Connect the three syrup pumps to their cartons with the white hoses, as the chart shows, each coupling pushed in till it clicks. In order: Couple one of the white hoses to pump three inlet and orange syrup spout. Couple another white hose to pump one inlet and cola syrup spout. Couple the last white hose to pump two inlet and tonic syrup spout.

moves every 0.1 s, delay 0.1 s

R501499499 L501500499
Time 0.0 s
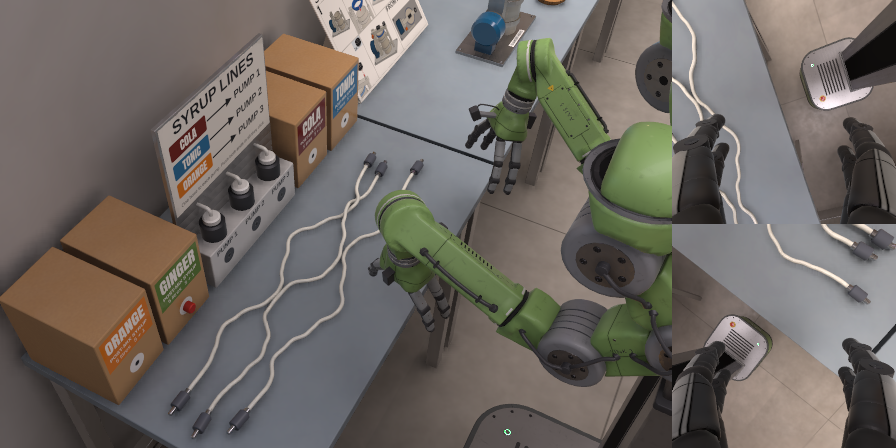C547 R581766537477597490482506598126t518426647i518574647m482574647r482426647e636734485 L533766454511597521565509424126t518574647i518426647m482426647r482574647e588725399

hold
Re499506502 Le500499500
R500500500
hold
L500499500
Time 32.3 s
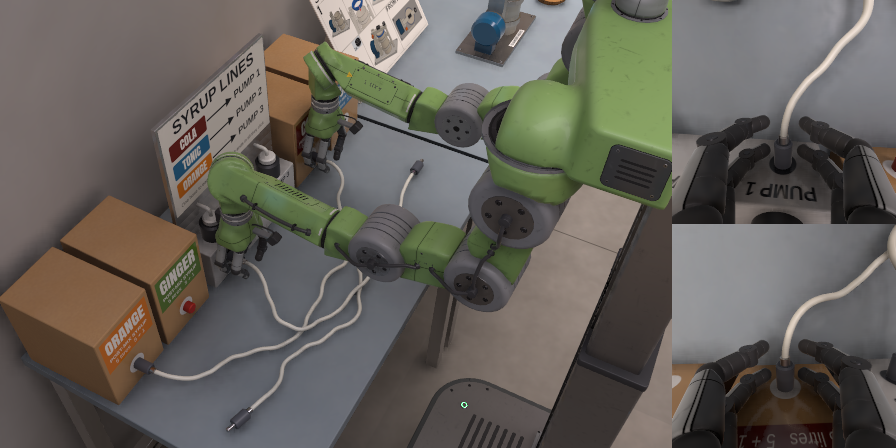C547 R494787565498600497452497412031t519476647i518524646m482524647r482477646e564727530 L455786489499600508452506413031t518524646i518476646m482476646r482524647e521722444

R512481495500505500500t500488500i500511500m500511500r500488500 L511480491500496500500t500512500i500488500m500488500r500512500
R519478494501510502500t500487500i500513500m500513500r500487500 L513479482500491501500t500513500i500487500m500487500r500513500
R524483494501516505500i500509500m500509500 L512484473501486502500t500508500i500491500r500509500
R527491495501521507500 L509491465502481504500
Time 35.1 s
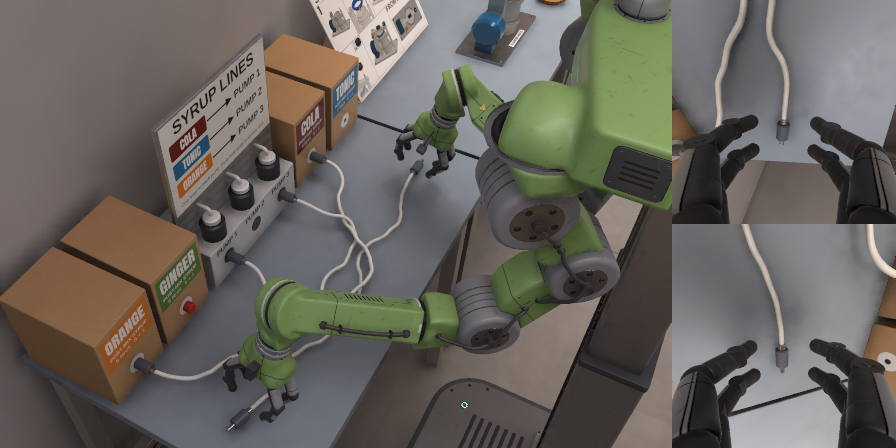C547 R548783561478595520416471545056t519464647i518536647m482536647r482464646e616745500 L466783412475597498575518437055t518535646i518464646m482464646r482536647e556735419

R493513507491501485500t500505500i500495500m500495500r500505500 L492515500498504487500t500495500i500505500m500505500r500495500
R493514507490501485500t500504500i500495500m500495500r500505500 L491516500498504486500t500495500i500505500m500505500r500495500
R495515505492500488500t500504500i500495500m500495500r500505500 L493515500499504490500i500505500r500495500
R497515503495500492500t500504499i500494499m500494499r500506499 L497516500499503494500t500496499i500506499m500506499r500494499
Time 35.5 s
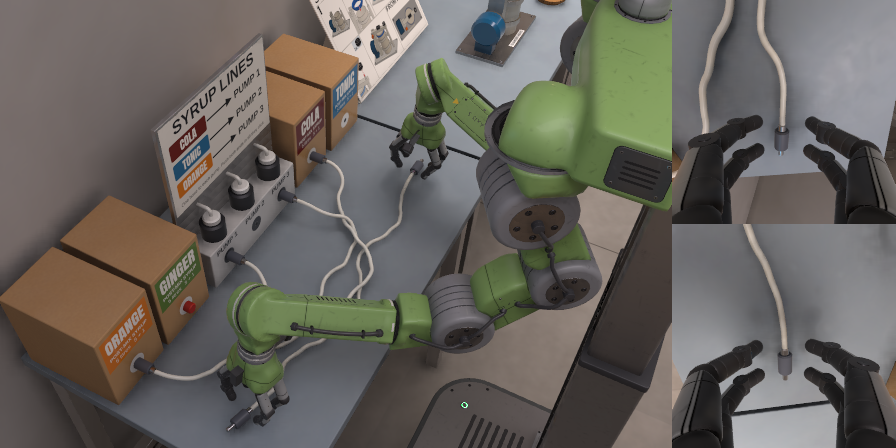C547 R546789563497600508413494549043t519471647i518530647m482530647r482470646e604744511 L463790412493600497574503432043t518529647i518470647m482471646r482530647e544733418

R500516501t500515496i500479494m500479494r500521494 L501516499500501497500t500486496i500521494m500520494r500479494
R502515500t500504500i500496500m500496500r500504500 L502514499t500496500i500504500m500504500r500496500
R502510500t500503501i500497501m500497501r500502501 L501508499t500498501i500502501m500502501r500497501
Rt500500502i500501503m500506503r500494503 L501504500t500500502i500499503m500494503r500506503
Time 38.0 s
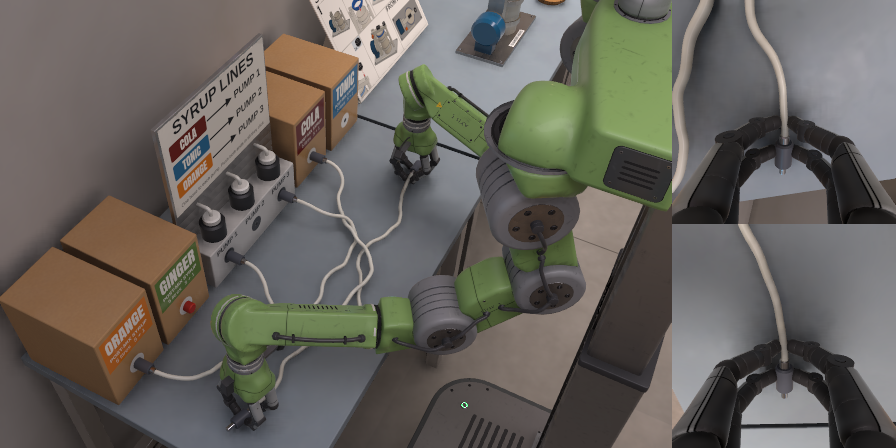C547 R545795564503600505412500547003t519491647i518510647m482515644r482485644e602745512 L463795413497600497571500430004t518510647i518490647m482485644r482515645e542734418

R498473505503484499500 L506472516502513503500
R496473508505481499500i500456468 L509472526504516505500
R494479511507477499500 L511478540505519507500
R491484513510475500500 L512485552505521509500
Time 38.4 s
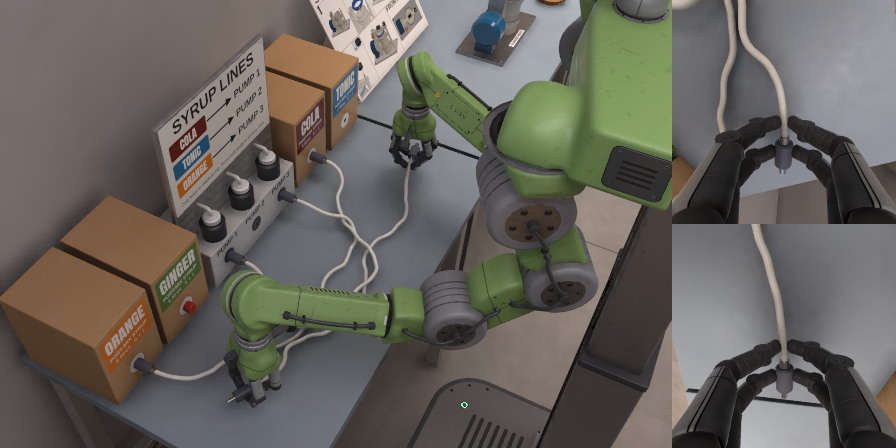C547 R543785567502599512402499522003t519491647i518510647m482515644r482485644e601742513 L465785423490599503554508416004t518510647i518490647m482485644r482515645e548733420

R490489514512474500500 L512490558506523511500
R489491515512474501500 L511491559507523512500
R488492515511473501500 L511492558507523512500e519503499
R488494515511474501500 L510493557506523511500e514501499
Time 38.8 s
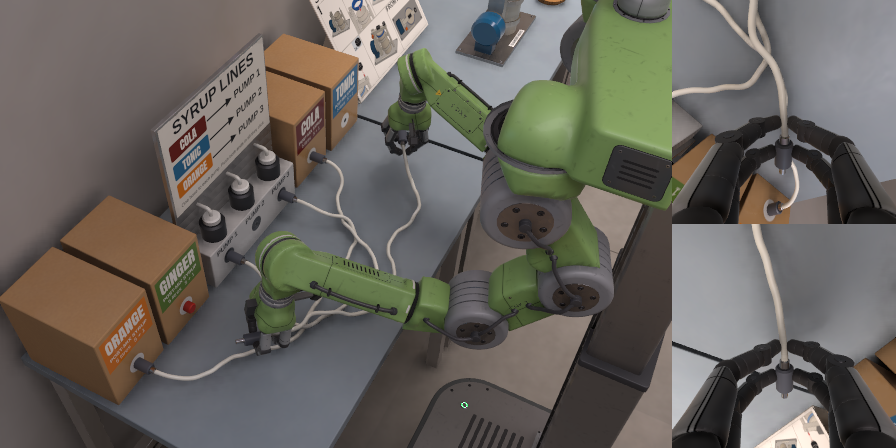C547 R538781574494596527401498484003t519491647i518511647m482515644r482485644e601742512 L469781447477596515523520405004t518510647i518490647m482485644r482515645e557735420

R487495516508474498500 L509495559505522506500
R486498518503475493500 L507498561503522501500
R483500520500475489500 L504500563501522496500
R481503520499475487500 L503503563499522494500
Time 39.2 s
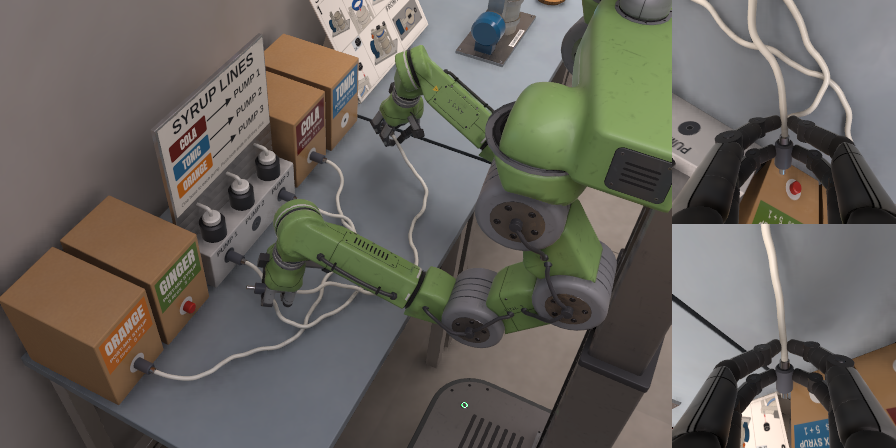C547 R532780581491595530414508450003t519491647i518511647m482515644r482485644e596741517 L472780472480595525492524403004t518510647i518490647m482485644r482515645e553734424

R482504519498475487500 L503504563498522493500
R484505517498476487500 L504505561498521493500
R487506515498478488500 L503505552498518493500
R489507513497482490500 L502506541498515494500
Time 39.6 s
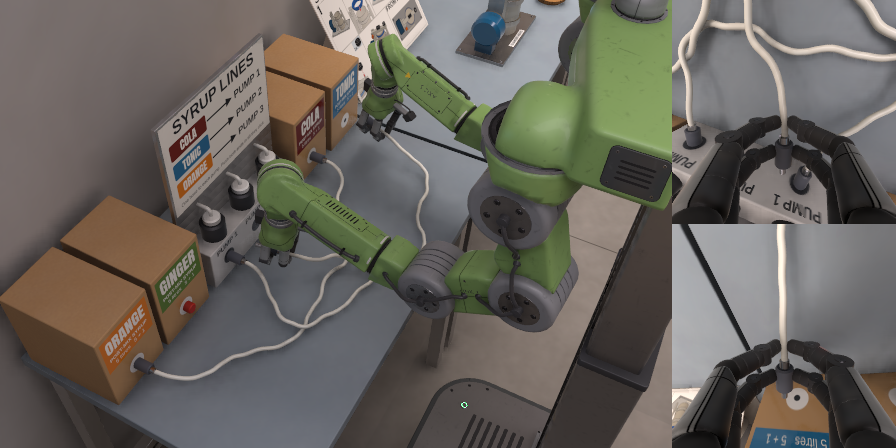C547 R525783589500597525438520424003t519491647i518511647m482515644r482485644e585736525 L473782497498597525466523409004t519510647i518490647m482485644r482515645e538730437

R491508511497485492500 L501508531498513494500
R492508509497488493500 L501509523498510495500
R496506505498493496500 L500506513499506497500
R499501502499497499500
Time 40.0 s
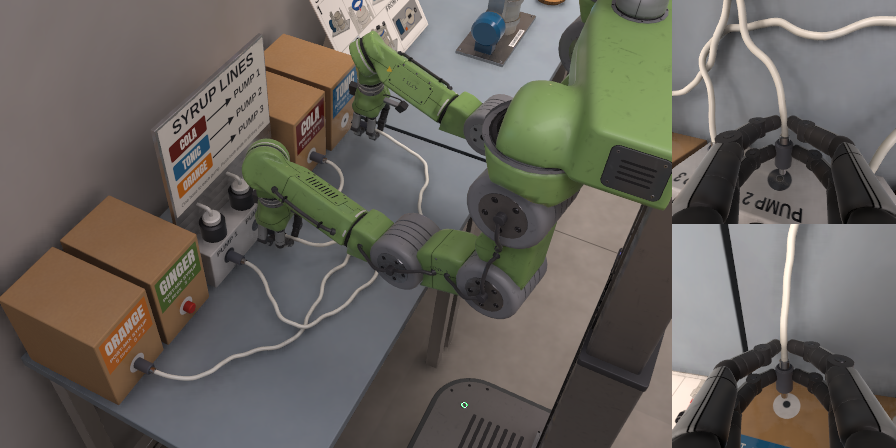C547 R522786593506597521454522414003t519491647i518511647m482515644r482485644e578733531 L474786507508597521455522414004t519510647i518490647m482485644r482515645e529727445

hold
R501498498
L501499498
hold
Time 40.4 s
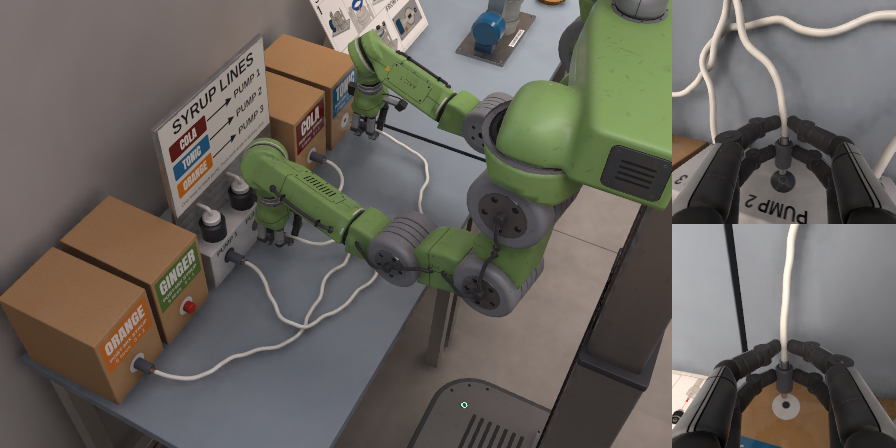C547 R522786593506598521455521413003t519491647i518511647m482515644r482485644e578733531 L474786507508597522455523414004t519509647i518490647m482485644r482515645e529727445

hold
R499499498 L499501500
R500499498
hold
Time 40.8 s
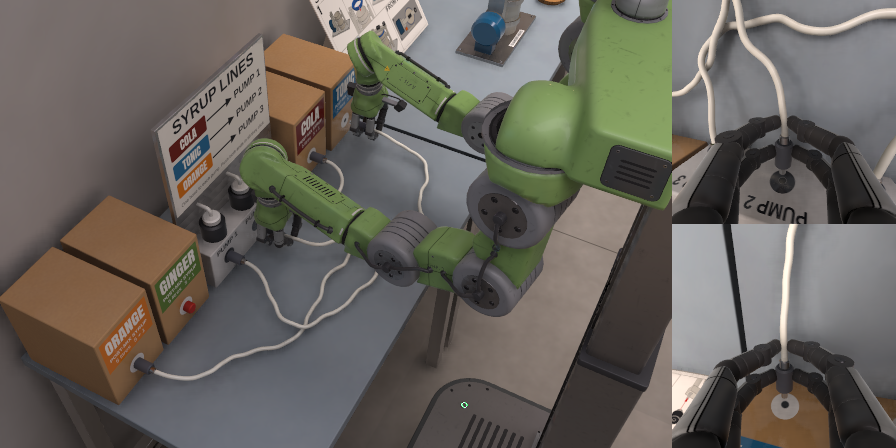C547 R521787592506598521455521413003t519491647i518511647m482515644r482485644e578733531 L474787507508597521455523414004t519509647i518490647m482485644r482515645e529727446

hold
hold
hold
R497499501 L497498500
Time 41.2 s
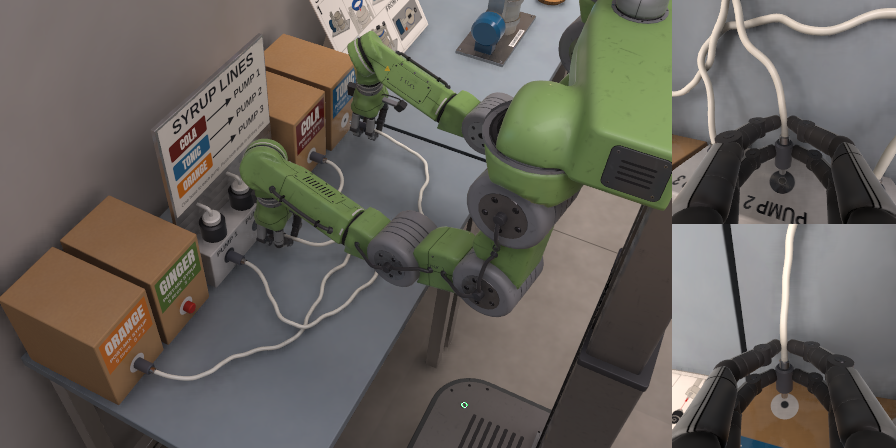C547 R521787592506598521455521413003t519491647i518511647m482515644r482485644e578733531 L474786507508597522455523414004t519509647i518490647m482485644r482515645e529727445

R494498502500501500500 L494497502500501500500
R494498502 L493497503
R495499502 L495499502
R495499502 L496500501
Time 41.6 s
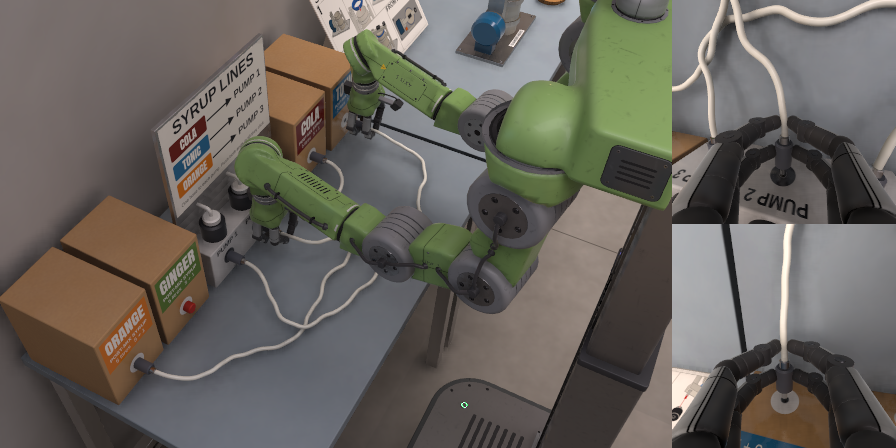C547 R519786594506598521454521414003t519491647i518511647m482515644r482485644e576732532 L471786509508597521454523414004t519509647i518490647m482485644r482515645e527725447

R495498502 L496499501
R495498502 L495498503
R494499503 L493499503
R491499505 L491498505
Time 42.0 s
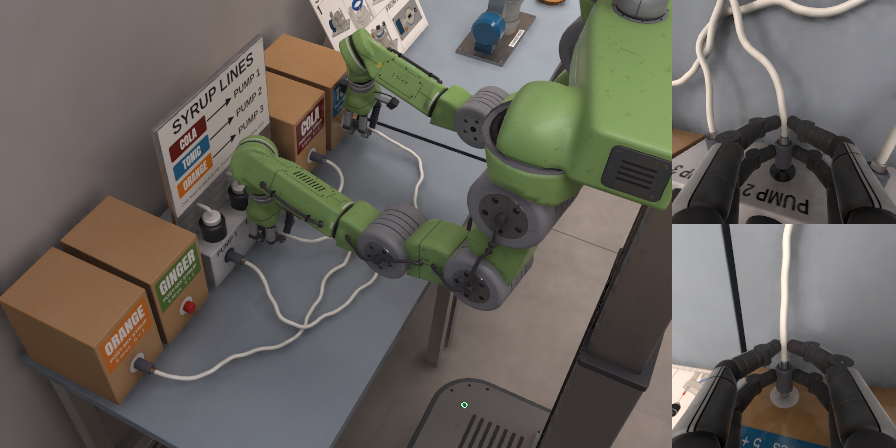C547 R517786595506598521454521414003t519491647i518511647m482515644r482485644e574731534 L469786510509597521454523414004t519509647i518490647m482485644r482516645e525724449

R489499506 L489498506
R489499506 L488499506
R488498507 L487498506
R487498508r500537477 L486498507
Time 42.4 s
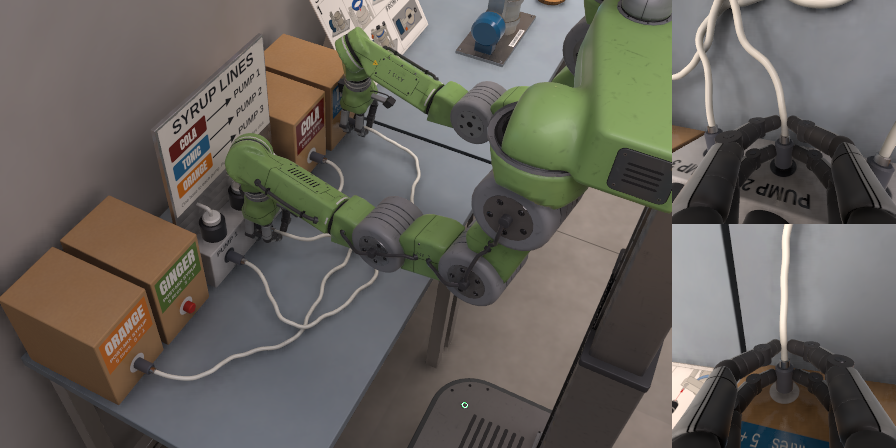C547 R515786596506598521454521414003t519491647i518511647m482515644r482485644e571729536 L467786511509597521454523414004t519509647i518490647m482485644r482516645e521723451

R487500507 L486498508
hold
hold
R493500505 L492499504
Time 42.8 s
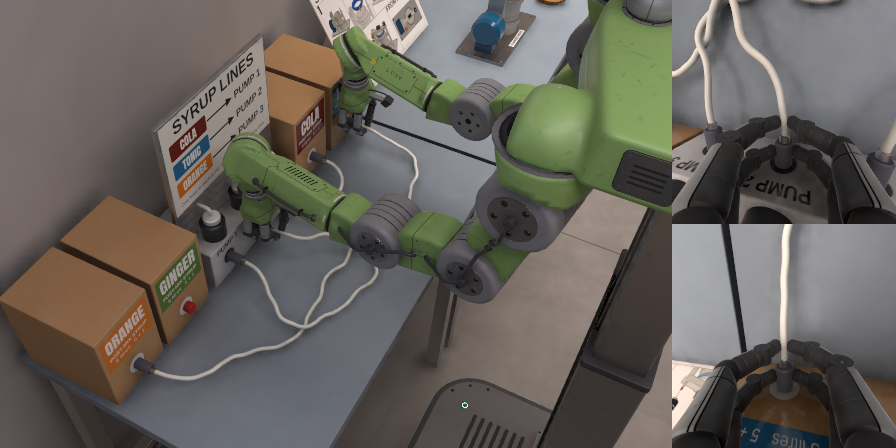C547 R515786596506598521454521414003t519491647i518511647m482515644r482485644e570728537 L467786511509597521454523414004t519509647i518490647m482485644r482516645e520722452

R496499503 L495498502
R498500501 L498498501
R499500500 L499498500
R500499500 L500498499
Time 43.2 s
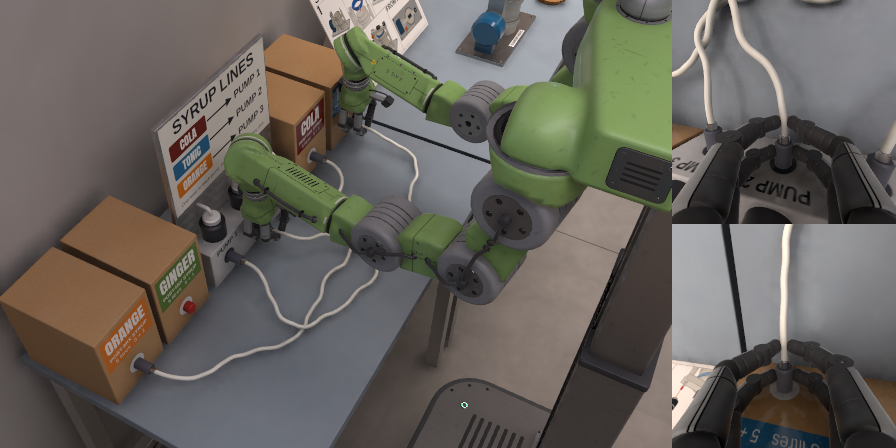C547 R515786596506598521454521414003t519491647i518511647m482515644r482485644e571729536 L467786511509597521454523414004t519509647i518490647m482485644r482516645e522723450

R501499499 L501498499
hold
hold
R499499500t499532479m500463477 L499499500t500468479i500544467m500536478r500462477
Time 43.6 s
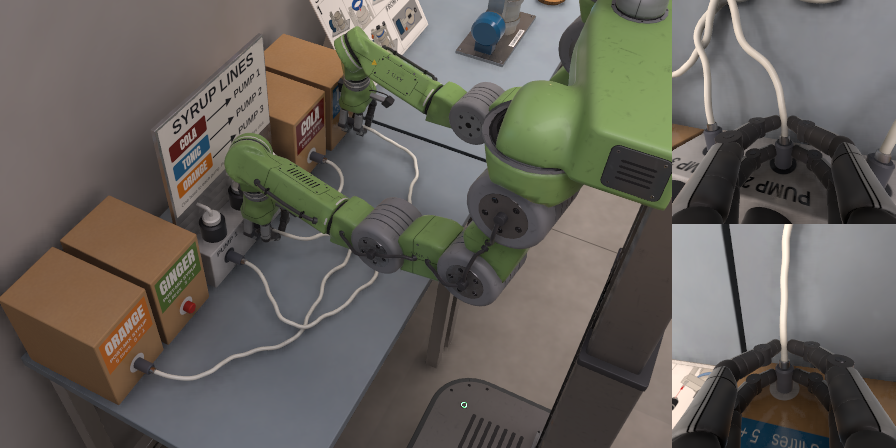C547 R515786596506598521454521414003t519491647i518511647m482515644r482485644e572730535 L467786511508597521454523414004t519509647i518490647m482485644r482516645e523724450

R498500501t499522486i500467479m500471485r500528485 L498499500t500477486i500533478m500528486r500471485
Rt500502496i500491494m500491497r500508497 L498498500t500497496i500509494m500508497r500491497
Rt500487500i500511500m500506502r500493502 Lt500512500i500489499m500493502r500506502
Rt500485500i500515500m500509502r500491502 Lt500515500i500486500m500491502r500508502
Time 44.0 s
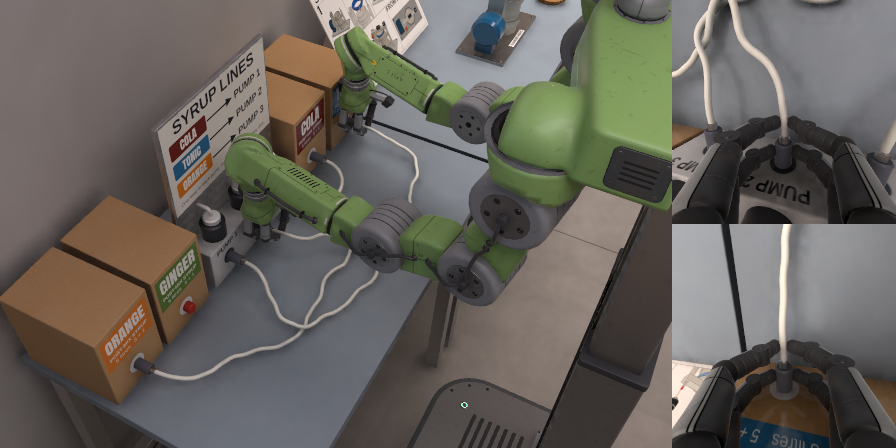C547 R515786596506598521454521414007t519488645i518511645m482516645r482483645e572730535 L467786511508597521454523414007t519512645i518489646m482484645r482517645e522723450

Rt499485501i500516501m500510502r500491502 Lt500515501i500484500m500491502r500509501
Rt499494500i500509500m500506501r500495501 Lt500507501i500491501r500506501
Ri500502500m500502500r500499500 Lt500501500i500497500m500498500r500502500
R503497498t500502500m500499500 L503499498t500498500i500501500r500499500
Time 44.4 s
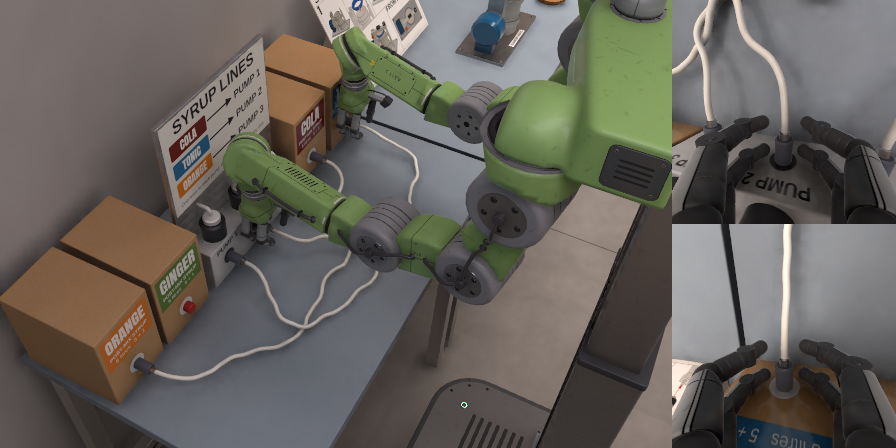C547 R514787596506598521454521414034t518475646i518525646m482525647r482476647e572730535 L466786511508597521454523414034t519525647i518475646m482475647r482525647e522723450

R503497498r500501500 L503499498m500501500
L502499499i500501500
hold
hold
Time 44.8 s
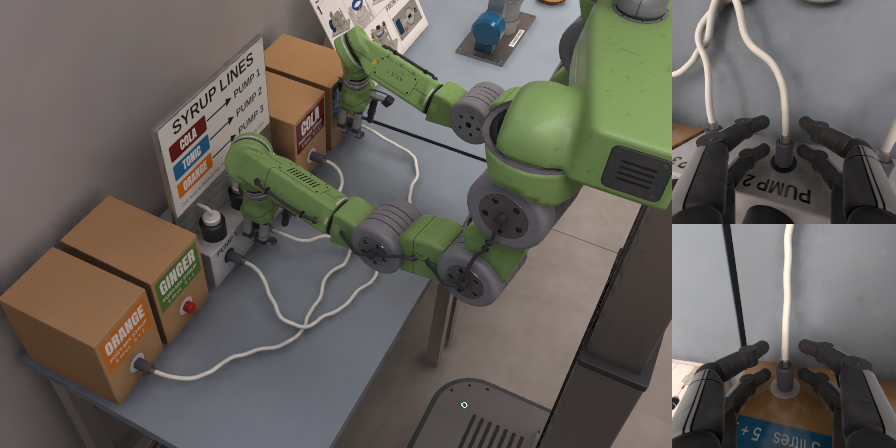C547 R515786596506598521454521414031t518477646i518524646m482524646r482476647e572730535 L467786511508597521454523414031t519523647i518476646m482476647r482524647e523724450

hold
R504491496t500494500i500505500m500506500r500494500 L503491496t500505500i500495500m500495500r500505500
R507483492t500489500i500511500m500511500r500489500 L506483491t500511500i500489500m500489500r500511500
R513477488501500503500t500487500i500513500m500513500r500487500e513499490 L512477486500500503500t500513500i500487500m500487500r500513500e503500496
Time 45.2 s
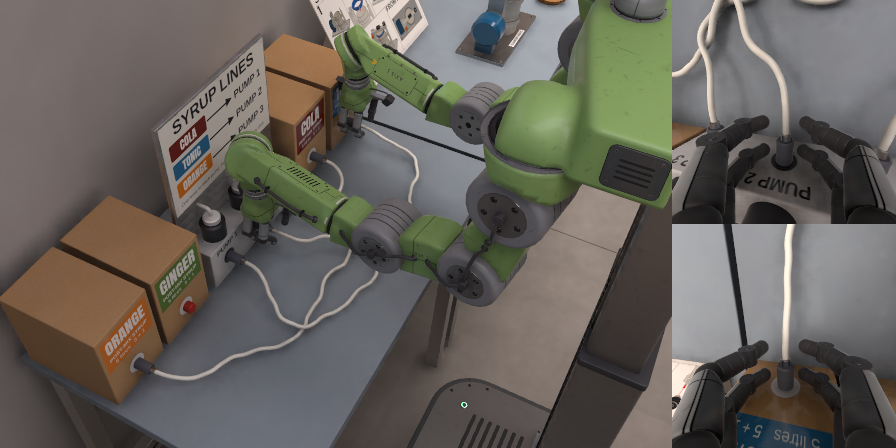C547 R516783595506598521454521414040t518472646i518528646m482528647r482472647e573730534 L467783510508597522454523414039t519528647i518472646m482472647r482527647e524723449

R519478485501500506500 L517479482500500506500
R526482484501500509500 L524482479501499511500i500495500
R532487485501499512500 L528488476501499514500
R533489486501499514500 L529489476501499515500
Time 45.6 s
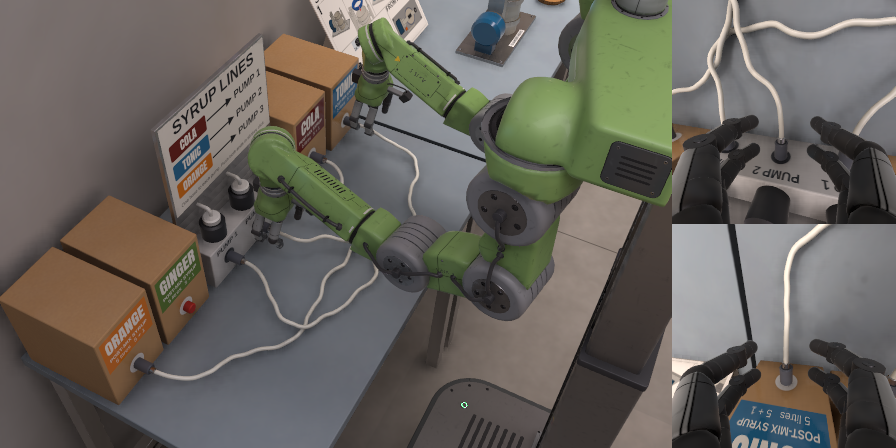C547 R525776589493597523452517414058t518463646i518537646m482537646r482463647e586734526 L475775502494597522452517414058t519537647i518463646m482463647r482537647e538729439

R531491486501500514500 L527491477501500515500
R525493488501500511500 L521493482501500512500
R517495492501500507500 L514495487500500508500
R508497496501500503500 L507498493500500504500
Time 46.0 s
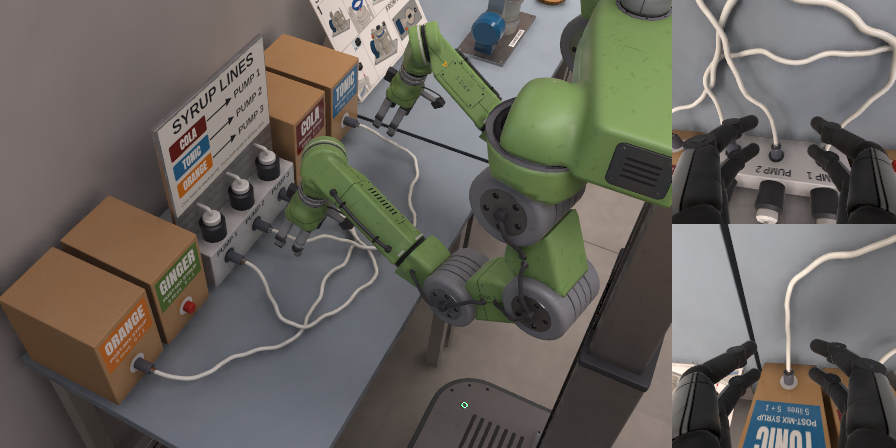C547 R535772585477594524450510414058t518463646i518537646m482537646r482463647e599738517 L484772494477594524450510414058t519537647i518463646m482463647r482537647e552733429

R503500499500500501500
hold
R501500499
hold
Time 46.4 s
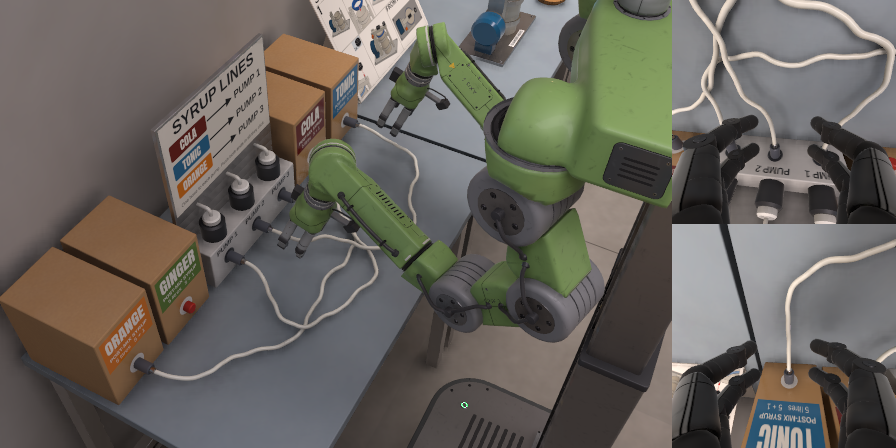C547 R535772585476594524450510414058t518463646i518537646m482537646r482463647e600738516 L484772494476594524450509414058t519537647i518463646m482463647r482537647e553733428

hold
hold
hold
hold
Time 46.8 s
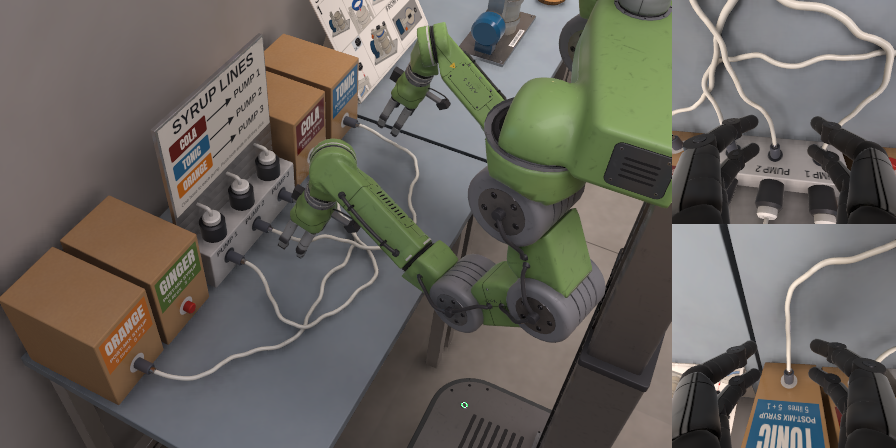C547 R536772584476594524450510414058t518463646i518537646m482537646r482463647e600738516 L485772494476594524450509414058t519537647i518463646m482463647r482537647e553733428

hold
hold
hold
hold
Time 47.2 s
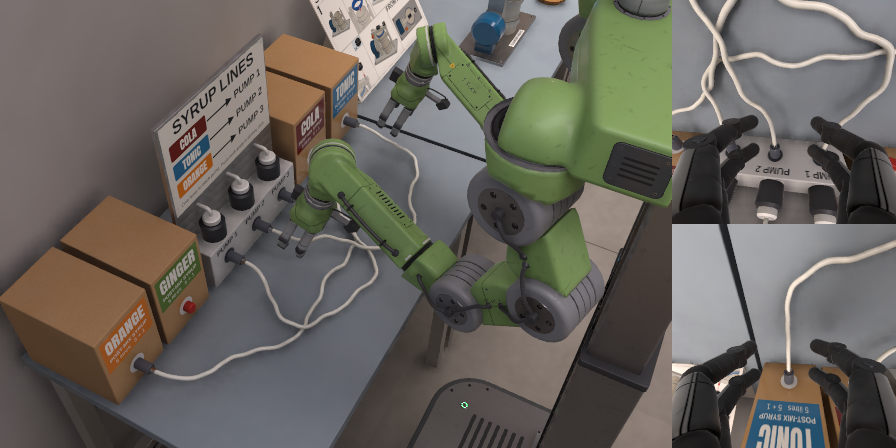C547 R536772585477594524450510414058t518463646i518537646m482537646r482463647e600738516 L484772494476594524450509414058t519537647i518463646m482463647r482537647e553733428

hold
hold
hold
hold
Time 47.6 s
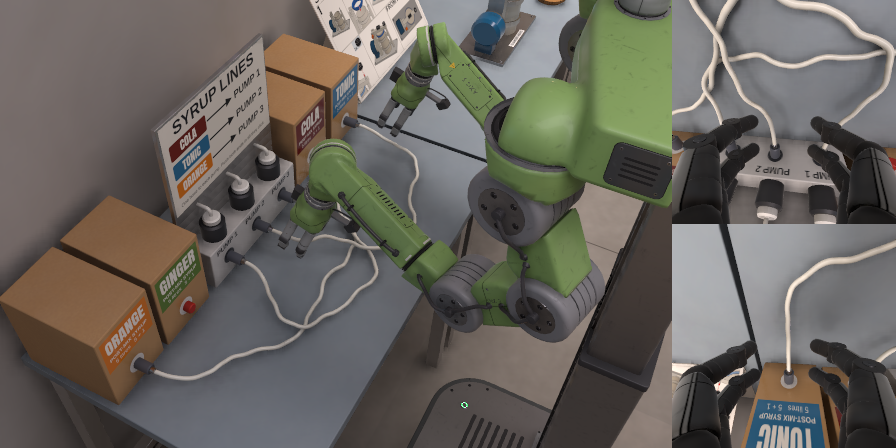C547 R536772585477594524450510414058t518463646i518537646m482537646r482463647e600738516 L484772494476594524450509414058t519537647i518463646m482463647r482537647e553733428

hold
hold
hold
hold
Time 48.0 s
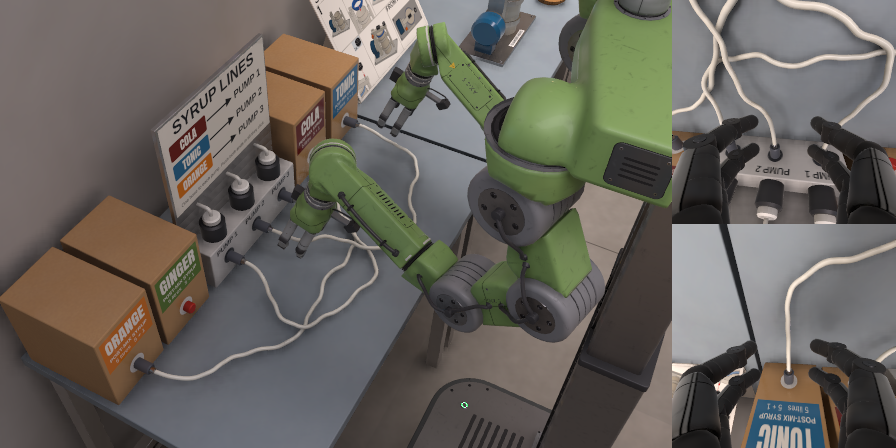C547 R536772585477594524450510414058t518463646i518537646m482537646r482463647e600738516 L484772494476594524450509414058t519537647i518463646m482463647r482537647e553733428

done
